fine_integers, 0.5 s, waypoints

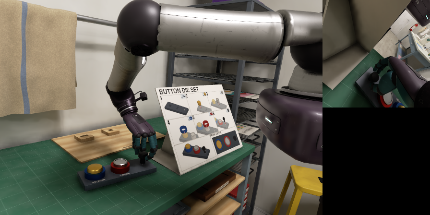R 457 -145 56, 0 -1 -100, -91 41 0, 35, tips 15 22 124, 24 72 125, 6 73 125, -10 40 66, -22 39 59. Base. Camera 267 502 369, 21 -95 -22, -97 -23 7
45703,-14476,5647,16976,-26387,59,3544,1496,2182,12431,2393,7197,12513,641,7255,12483,-1005,3990,6554,-2161,3896,5928,0,0,0

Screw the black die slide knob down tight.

45744,-14559,5582,22848,-21654,23,3620,1518,2172,12432,2393,7288,12513,639,7292,12481,-1008,3992,6568,-2135,3903,5967,2,3,0
